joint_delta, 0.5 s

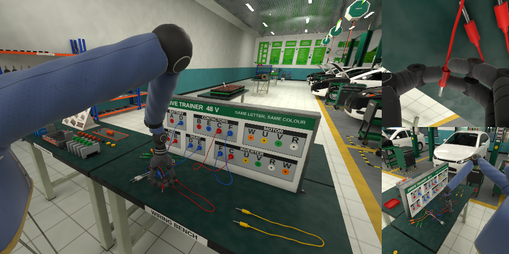R joints 113 3 -134 105 -54 17 -153, 671 6 38, -6 -17 -98, 93 -36 0, 5, tips 0 -15 159, 15 12 159, -15 12 161. Torso joints 717. Base. Camera 371 -688 642, 53 78 -34, 83 -56 1

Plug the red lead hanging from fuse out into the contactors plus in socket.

R483456545355450598599495t500517490i500488494m500485492 B500500500
